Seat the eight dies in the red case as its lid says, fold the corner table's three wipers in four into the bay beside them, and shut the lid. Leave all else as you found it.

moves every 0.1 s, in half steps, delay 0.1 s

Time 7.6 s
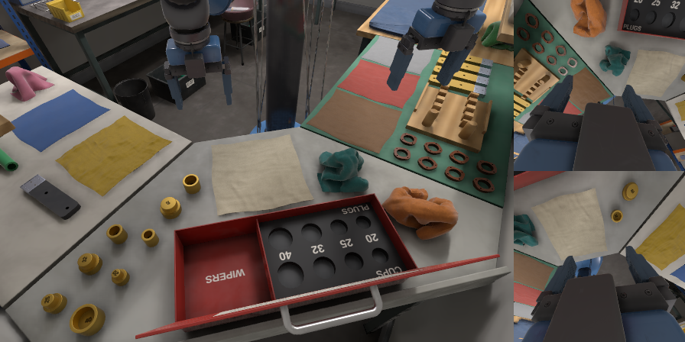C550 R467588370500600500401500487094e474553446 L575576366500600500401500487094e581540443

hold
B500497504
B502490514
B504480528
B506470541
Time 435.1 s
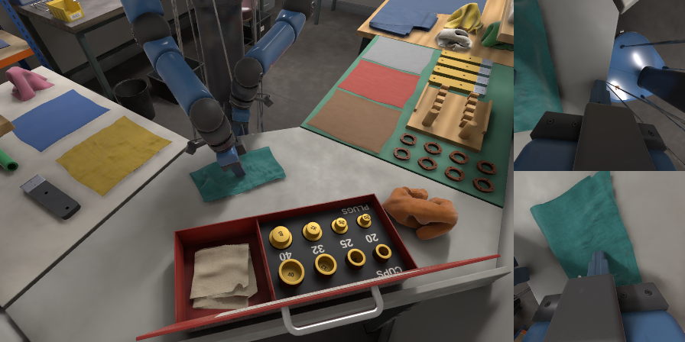C550 R483652372527596505519500402000e426578435 L474652409473596495482500598000e528580481

hold
hold
hold
R496488499500504500500 L504488499500504500500
R493478496500512500500 L510478499500510500500
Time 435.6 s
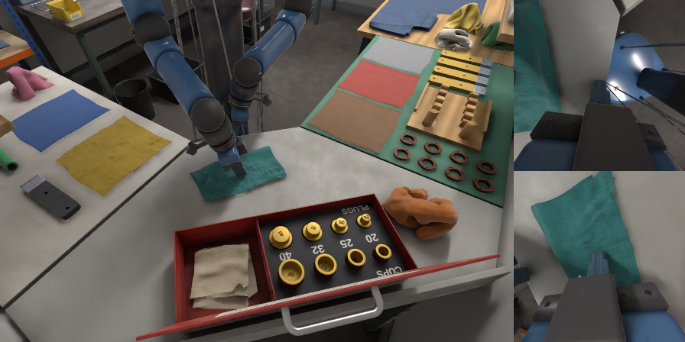C550 R483652372527596505519500402000e426578435 L473651409473596495482500598000e528580481

R489478491500522500500 L517478497500520500500
R485482487500530500500 L523482495500530500500
R483484486500532500500 L524484490500534500500
R482488487500532500500 L526488489500534500500
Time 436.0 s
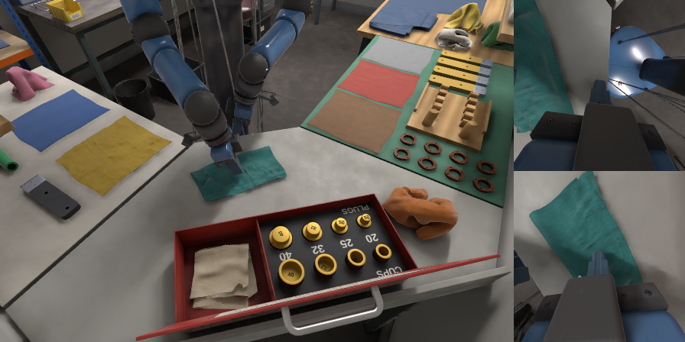C550 R480647370527596500501500400000e424579437 L477647408472596499499500600000e527580481

R480494488500534500500 L527494488500534500500
R482498490500534500500 L528498486501534499500
R483500491500534500500 L527498485501532499500
R483498491500534500500 L526500483500532500500
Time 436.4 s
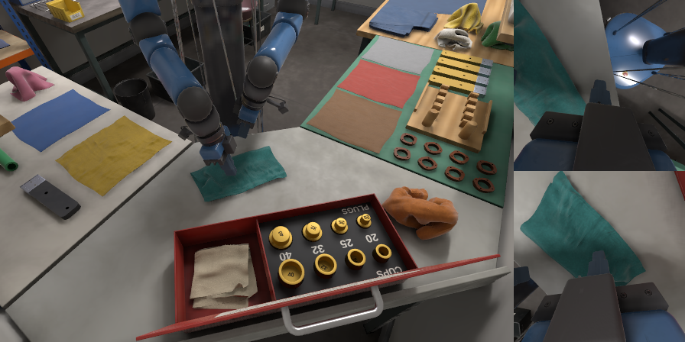C550 R476646367527596493476500403000e422580440 L483646405473596507525500597000e523581478

R482498493500532500500 L524500482500534500500
R483500494500532500500 L526500481499534499500
R483500497500534500500 L524498476499534499500
R484500498500534500500 L524500476500534500500
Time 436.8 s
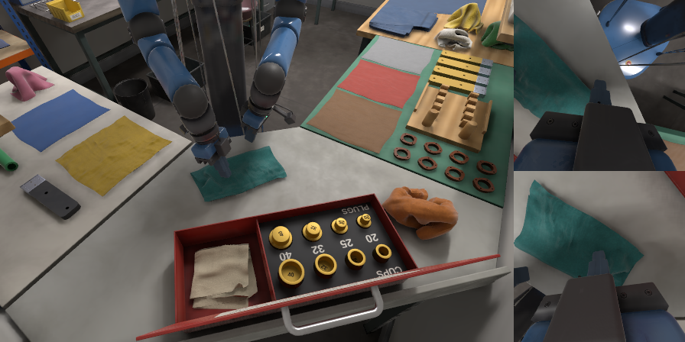C550 R472646366524596487452500412000e420580443 L489646401476596513549500587000e521582472

R484500498500532500500 L523500475500532500500
R486500500500532500500 L522500473500532500500
R486504500500534500500 L522502473501534499500
R487506501500534500500 L520504472500534497500
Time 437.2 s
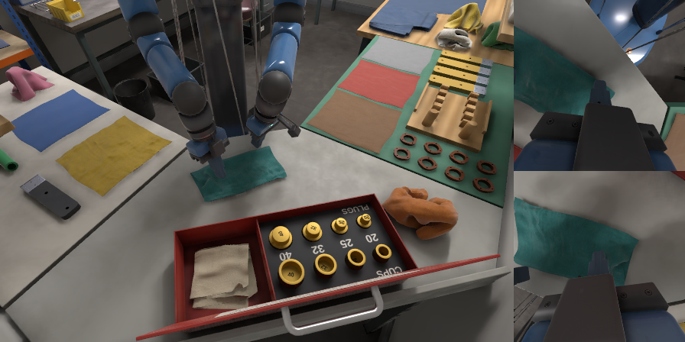C550 R469646366520596481431500428000e418581446 L494646395480596519569500572000e519582464

R487508501499532501500 L519508471499534499500
R487508504499532501500 L517510469500534500500
R489508506500534500500 L516508468500532500500
R490510504500532500500 L513508470500530500500
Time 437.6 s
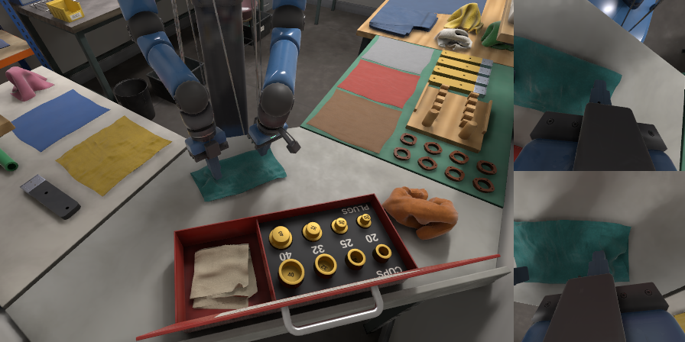C550 R466648366514596476415499447000e417581448 L498648388486596524586500551000e518581454

R494514503500520500500 L509512483500518500500
R499514501 L503514494499506499500
R500512500 L500512500
R500510500 L500510500
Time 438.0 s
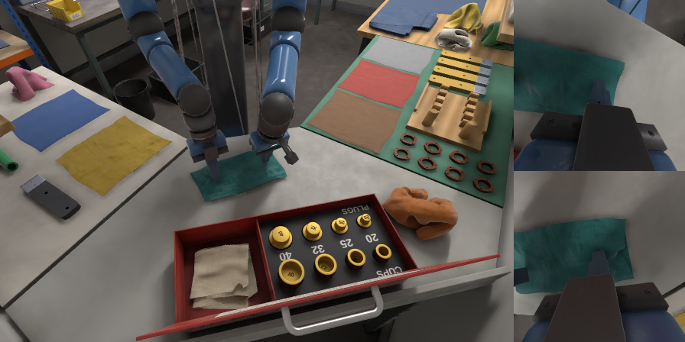C550 R465651366511596475409500458000e417581449 L499650385489596525591500541000e517580448

R500508500 L500508500
L500506500
R500502500
hold
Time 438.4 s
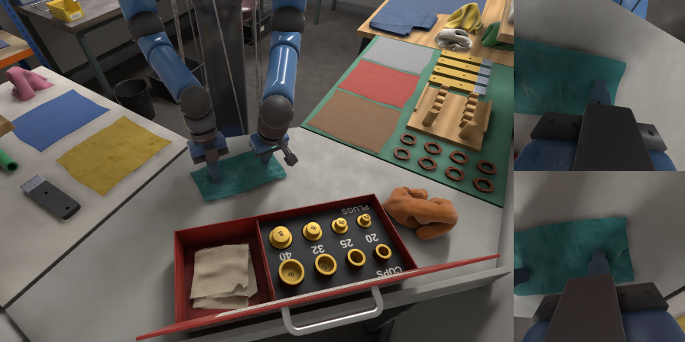C550 R465652366511596475409500458000e417581448 L499652385489596525591500541000e517580448

hold
R503502500500492500500 L496500507500492500500
R504502499500484500500 L493500515501484501500
R506502497500482500500 L493500518500482500500
R506502497500480500500 L491500520500480500500
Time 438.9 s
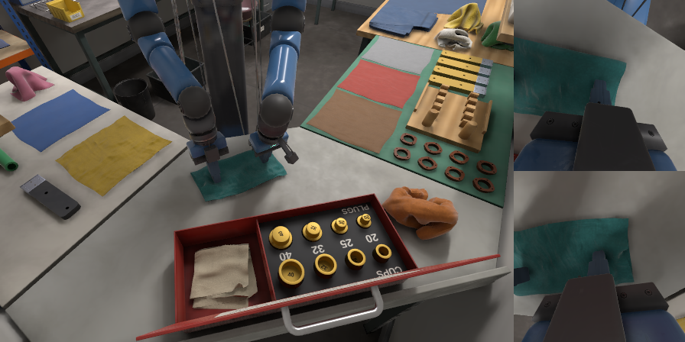C550 R465652366513596475412499453000e417581448 L499652387487596524588500547000e517581450

R507502496500478500500 L488500520500480500500
R509502497500478500500 L488500520500478500500
R509502497500476500500 L488500520500478500500
R508502500500476500500 L487502521501478501500
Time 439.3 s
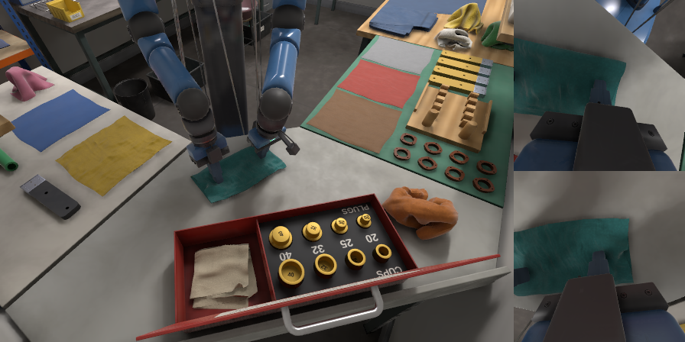C550 R467652366516596478420499440000e418581447 L496652391484596522580500560000e518581456

R508502500500476500500 L486500522499476501500
R511502500500474500500 L486500522500474500500
R511502500501474499500 L484500521500474500500
R511502500501474499500 L483500520500474500500
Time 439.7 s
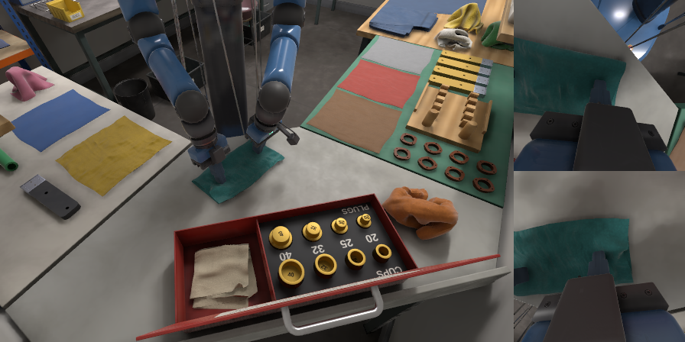C550 R469652366520596481433499426000e419581445 L494652396480596518568500574000e519582463

R513502502500474500500 L483502520501474501500
R514502503500474500500 L481500518501474501500
R514502503500472500500 L481500518500474500500
R514502503500472500500 L480502517500474500500
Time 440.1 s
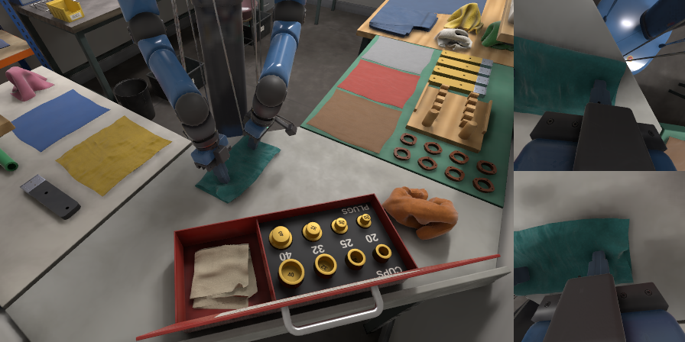C550 R472652366523596486448500414000e420580443 L490652400477596514551500586000e520582469

R516502504500472500500 L480500517500474500500
R514502506500474500500 L479500515499474501500
R514502506500474500500 L480502514499474501500
R515502507501474499500 L481500513500476500500
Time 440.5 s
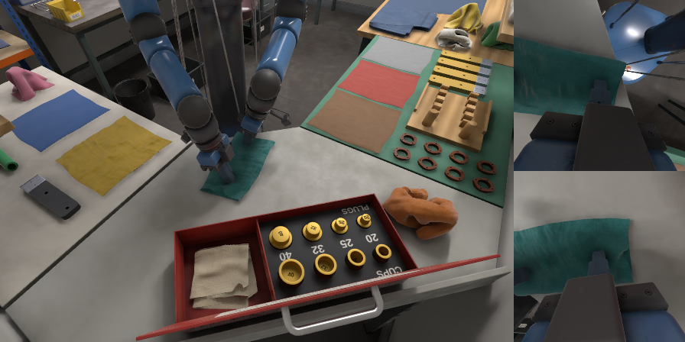C550 R475652366526596490467499406000e421580440 L485652404474596509533500594000e522581474

R514502509501474499500 L481500513501476501500
R514502509500474500500 L480502511501474501500
R515502510500474500500 L479500510500476500500
R514502509500476500500 L480500508500478500500
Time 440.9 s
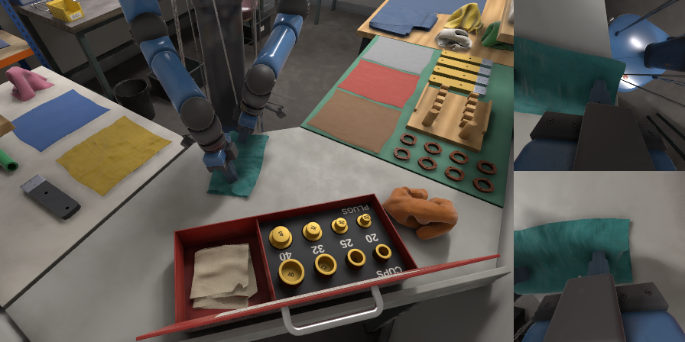C550 R478652368527596496486500401000e423579438 L481652407473596504514500599000e524581478

R513502510500478500500 L482502507500478500500
R513502510500478500500 L483500505499478501500
R513502510501478501500 L483500505500478500500
R511502511501478501500 L483502505501480501500
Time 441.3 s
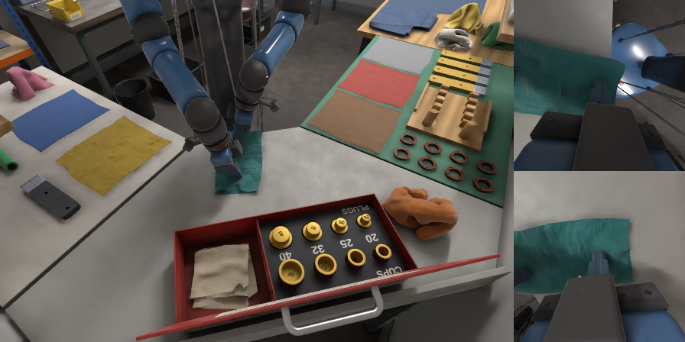C550 R481652370527596500504499400000e424579436 L477652408473596498497501600000e526581480

R510502510501480499500 L484500504501482501500
R508502509501484499500 L487500504500484500500
R506502506500490500500 L493502501500490500500
L497500500
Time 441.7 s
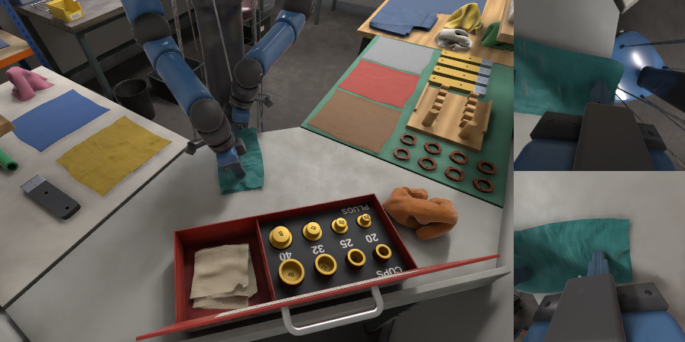C550 R483652372527596505518500402000e426578435 L473652409473596495482500598000e528580480

hold
hold
hold
hold
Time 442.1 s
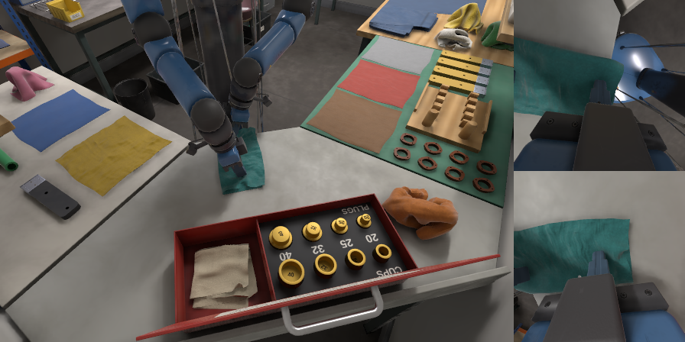C550 R483652372527596505520500402000e426578435 L473652409473596495481500598000e528580480

R496490501 L503488500500500500520
R491476503500500500540 L507476501499500499540
R481470510497500500540 L510474507494500497540
R469470522496500501540 L514478511490498493540
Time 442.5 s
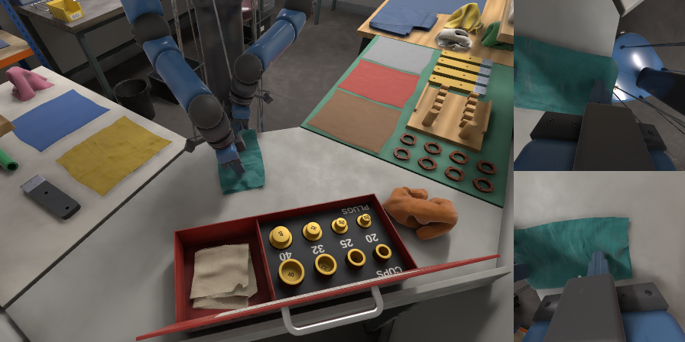C550 R482649372527596505520499402000e425578436 L474649409474596494481501598000e528580481

R456478538491500503540 L515488516490498490540
R447486549489502503540 L515496516490500490539
R441490554487502504540 L514498514489500489500
R443492556487500504532 L514498514489498489500
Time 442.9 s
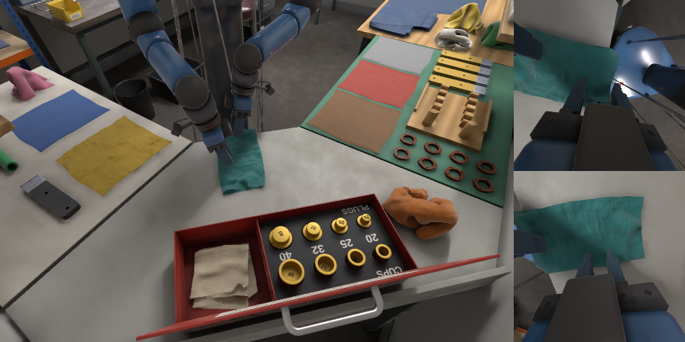C550 R472644381525597498519493402035e417581448 L478646413481597486480510598056e533579486

R454496559486500505500 L514498514490498490500
R467498560486500505500 L514498514490498490500
R481502561486502505500 L514498514489498489500
R489506561486502505500 L514498514487500490500
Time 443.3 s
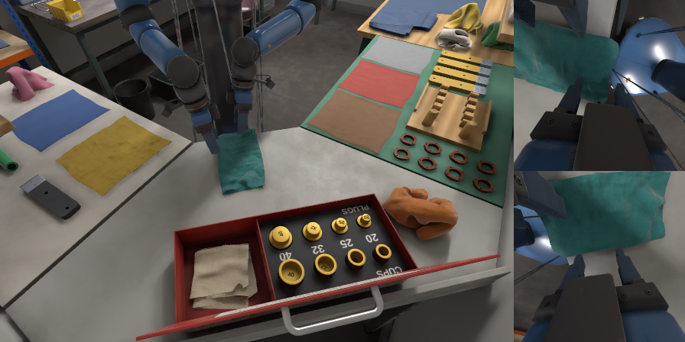C550 R462643394521597487520483403060e406581466 L481646416489597478480520596059e538577488

R495506561484502507500 L514498514489500491500
R498506561484502507500 L514498514490498490500
R499508559486502505500 L514504511492498491500
R498510555487502504500 L511510509493500493500
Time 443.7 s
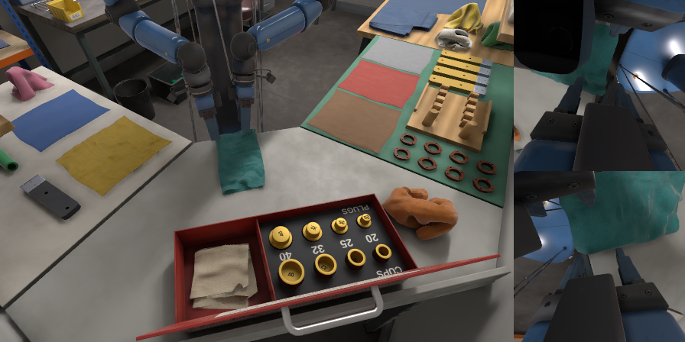C550 R462645408516596475519473406060e394579474 L484646419496595470481529594059e545575488

R497514540491502503500 L507516507494500494500
R500520523496500501500 L503518503
R501526510499500501500 L501520501
R500528503 L500522500
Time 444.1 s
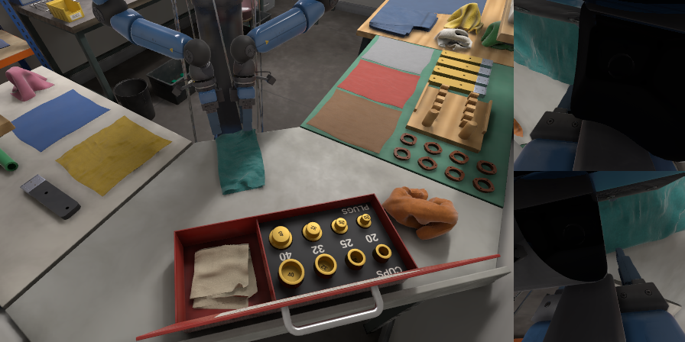C550 R461648415513594469519467407060e386577472 L485649420499594466482533593059e547575487

R500526500 L500522500
R500522500 L500518500
R499514501 L500510500
R500504500
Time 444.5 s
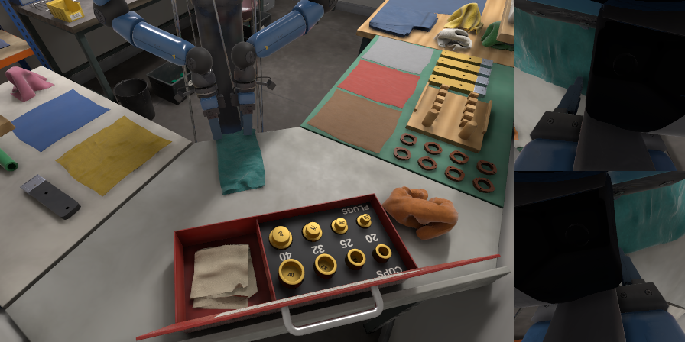C550 R461654415513594469519467407060e386577471 L485654420499594467482533593059e546575486

hold
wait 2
R502498490 L502498490
R502496479500500500496 L503496480500500500496
R503496475 L503498475
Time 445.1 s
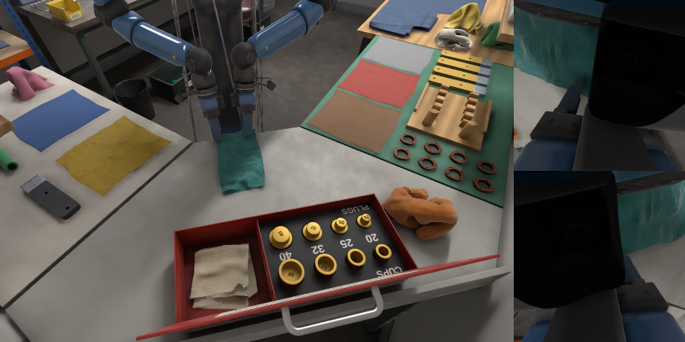C550 R461654415513594469519467407060e387577472 L485654419499594467482533593059e546575486

R503498477500500500488 L503498477500500500489
R502500484 L503498483
R502498490500500500488 L500498489500500500487
R501496493 L499496493
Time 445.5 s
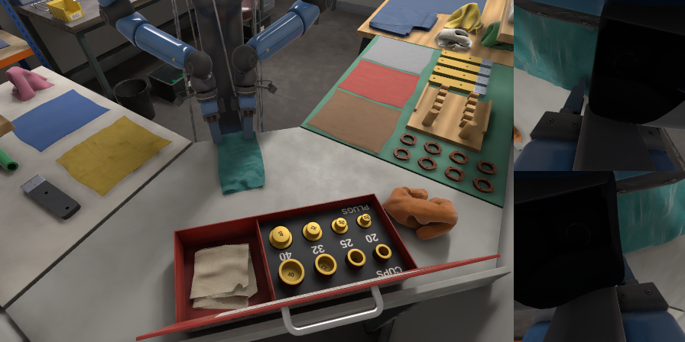C550 R462654410513594470519468407048e390578472 L486653414499594467482533593048e542576487

R500494494500500500490 L500494497500500500490
R499492499500500500490 L500494500500500500490
R499492504500500500490 L499494504500500500490
R499494507500500500490 L499492507499500499490
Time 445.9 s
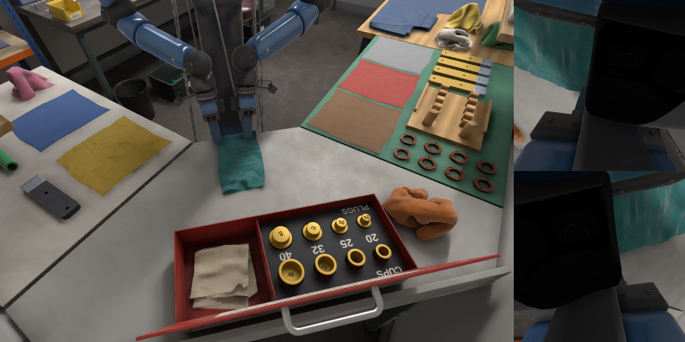C550 R462652409513594470519468407026e391578472 L486652413499594467482532593025e541577487

R498494510500500500474 L497494508499500499490
R497496511 L497496511
R497498511 L498498513500500500492
R499500507 L499500507501500501492
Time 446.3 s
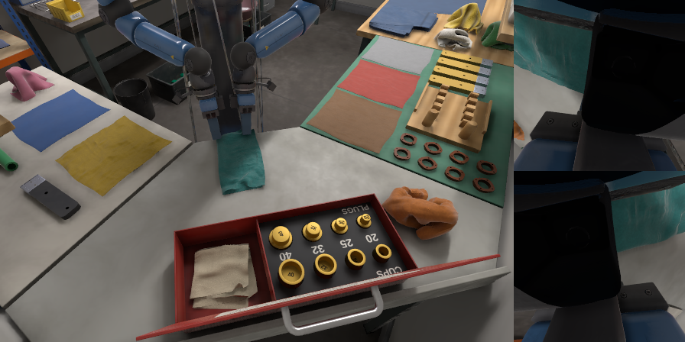C550 R461651411513594470519468407016e389578472 L485651415500594466482533593015e543576487

L500500503501500501495
hold
hold
hold
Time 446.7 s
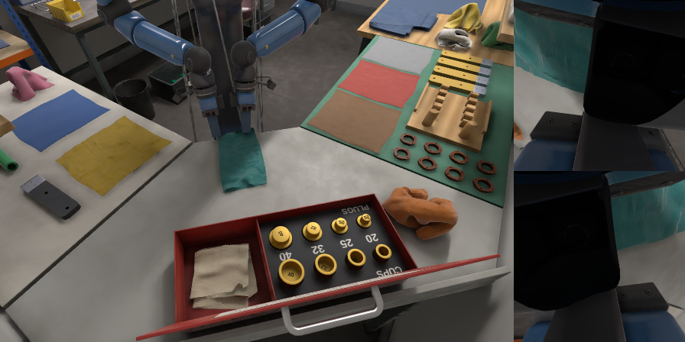C550 R461651412513594470519468407000e389578472 L485651416499594467482533593005e544576487

hold
hold
hold
hold
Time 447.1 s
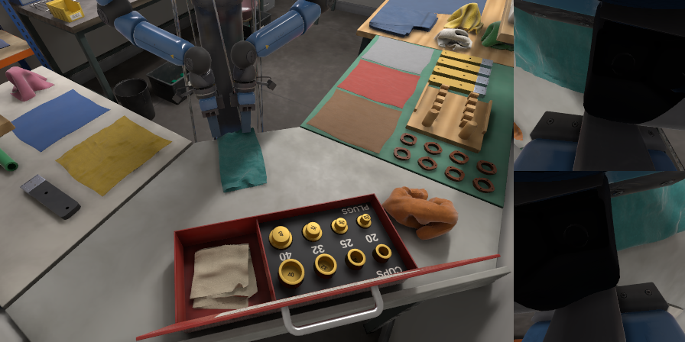C550 R461651412513594470519468407000e389578472 L485651416499594467482533593002e544576487

hold
R499500501500500500520 L500500500500500500518
hold
R500498500
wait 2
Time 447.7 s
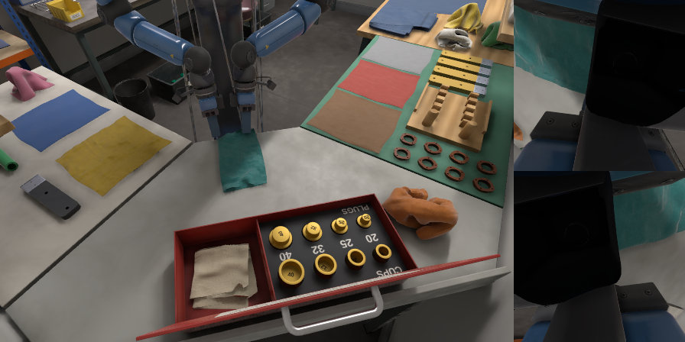C550 R461651412513594470519468407005e389578473 L485651416499594467482533593018e544576487

hold
R500498500500500500510 L500498500500500500510
R500490500 L500488500
R501480499500500500520 L500478497500500500520
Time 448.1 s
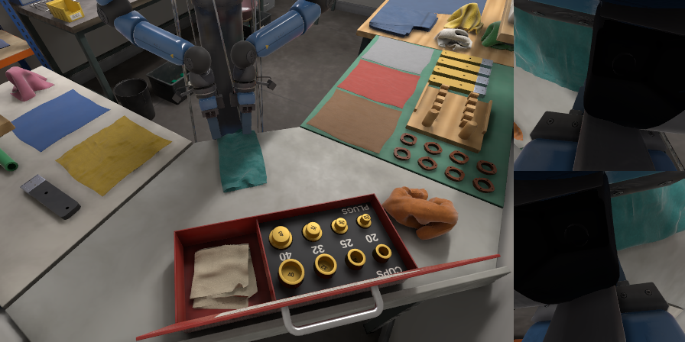C550 R461651412513594470519468407030e389578473 L485651416499594467482533593030e544576487

R503478489504500499500 L500478486504500501500
R507484476510500499500 L502484473510500504500
R510494462514498500500 L505494459513500507500
R512502452518498499500 L506502449514500509500
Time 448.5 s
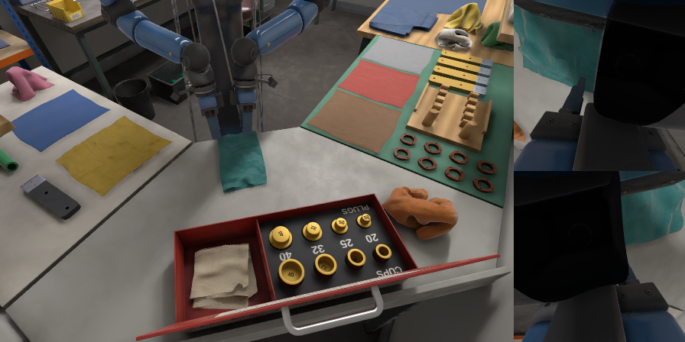C550 R462647408514596475519472406050e391578473 L485647412497596471481528594050e541576488

R513506448520500497500 L505506445517502509500
R515506449520500497500 L505506445518502510500
R513506451518500499500 L503506446518500510500
R513504451518498499500 L505504448517500509500
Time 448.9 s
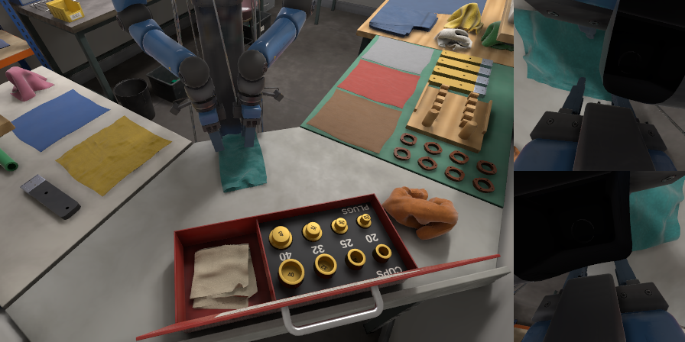C550 R465648397516598489519486403050e404581466 L487648400489598484481514597050e528580483

R513504456518498499500 L505504451515502507500
R512506461516500499500 L505506456513500507500
R506508475511500500500 L503510472508500506500
R503512489 L502512487504500501500
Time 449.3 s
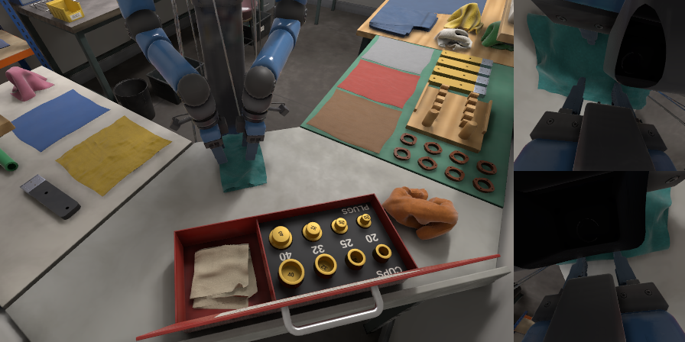C550 R468650387517599502520499402050e414582454 L487649390483598495481502598050e521582470

R501514499 L500512497
R500514500 L499514501
R501508493 L500508494
R503502483 L503502483
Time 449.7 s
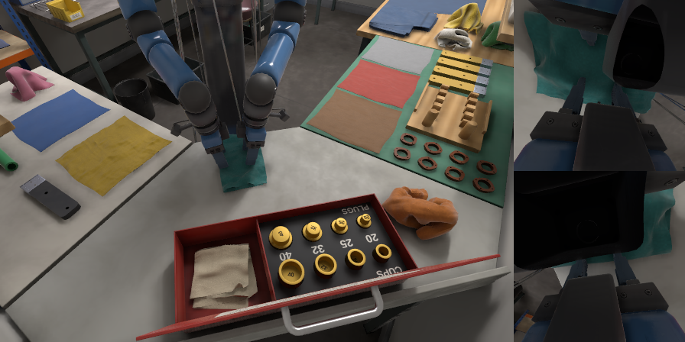C550 R468653387517599503520500402050e416582451 L487652389483599496481500598050e520582467

R504500479 L506502477
R504500479 L504502479
L503500489
R500500497
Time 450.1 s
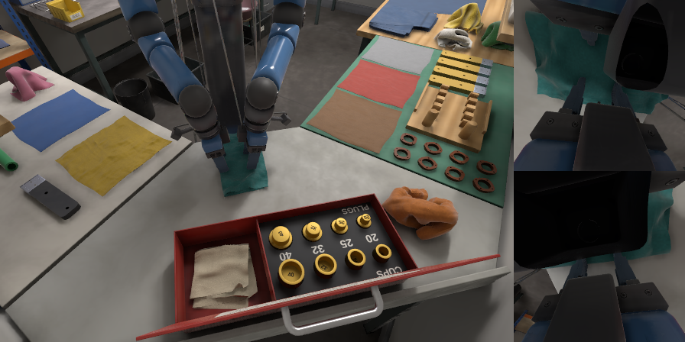C550 R469653382517599503520500402050e417581448 L488652385483599497481500598050e519582463

hold
hold
R501500496 L500502497
R503500492 L501500493
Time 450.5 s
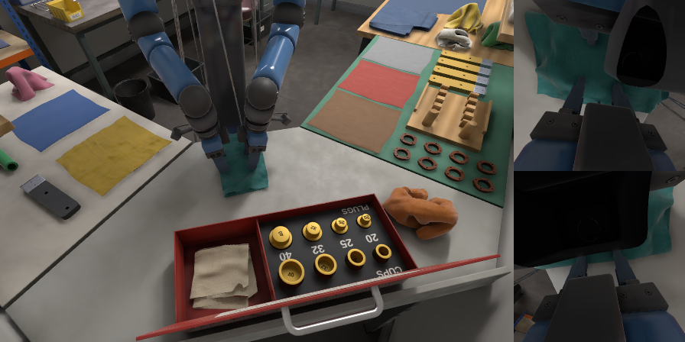C550 R469653382517599503520500402050e418581448 L488652385483599496481500598050e519582463

R503490494 L501490493
R500478500500500500530 L499478499500500500530
R497472508499500499500 L499472507497500500500
R497474517496500499500 L498474518496500499500
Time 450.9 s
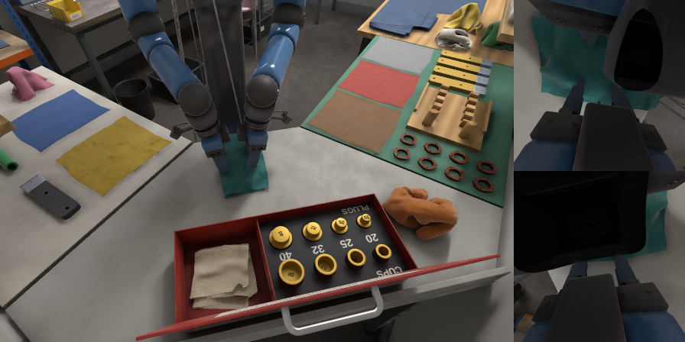C550 R469649381517599503520499402050e418581447 L488649384483599496481501598050e519582463

R495482532490500498500 L497484537492500497500
R492492549484500498500 L495494552486500497500
R491498556483500500500 L494498559484500496500
R489498558484500498500 L494498559483500494500
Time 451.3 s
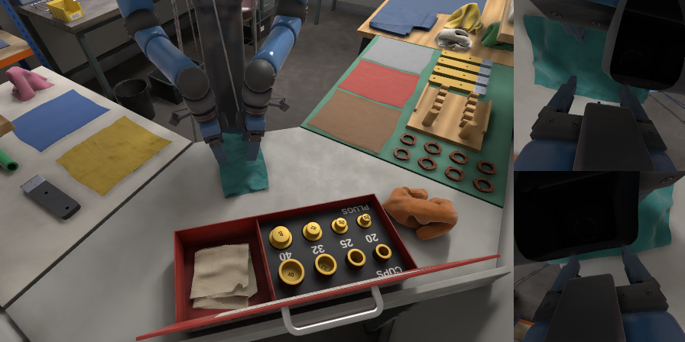C550 R467646390518598494520491402080e412582456 L488646393485598488481509598080e522582473

R489498558483500497500 L494498559483500494500
R491500556483500497500 L492498558484500496500
R491500556483500497500 L492498558484500496500
R491498554483500497500 L494498556484500496500
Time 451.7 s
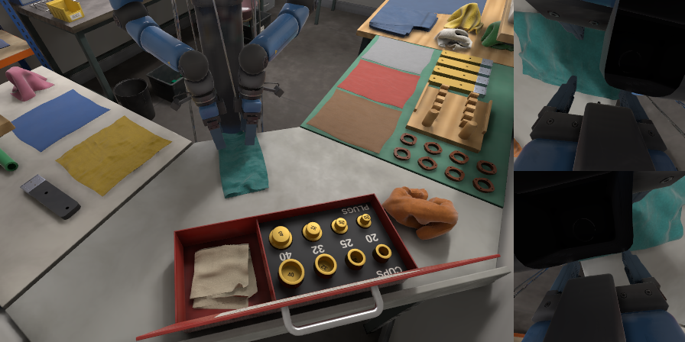C550 R465646403519596482519478404080e401581469 L486646406490596476481522596080e531579487

R491502548484500498500 L495502552486500497500
R494508540489500500500 L495508544489500497500
R495514524494500500500 L497514525493500499500
R498522510 L500522511
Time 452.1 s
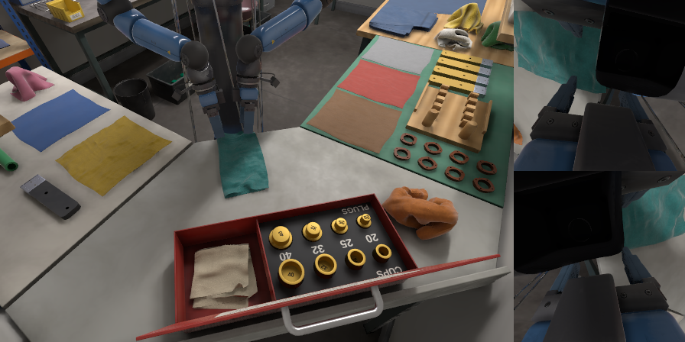C550 R464647412520594471519468407080e388577474 L485647416492594466482532593080e544575491

R500524503 L500524503500500500500
R500524500500500500500 L499524501
R500522500 L497524500
R500520500 L500522500
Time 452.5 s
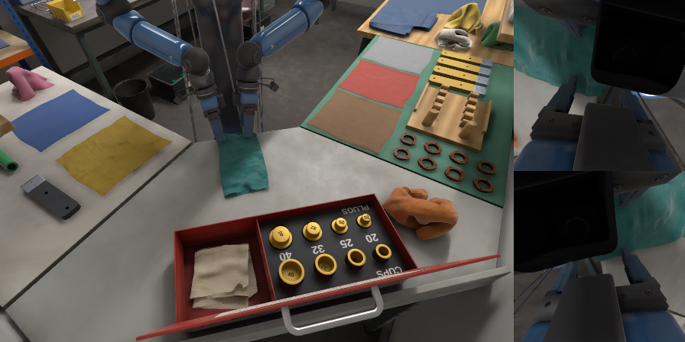C550 R464652413520594471519468407080e388577473 L485652417492594465482533593080e546575490

R500512500
hold
L500500500
hold
hold
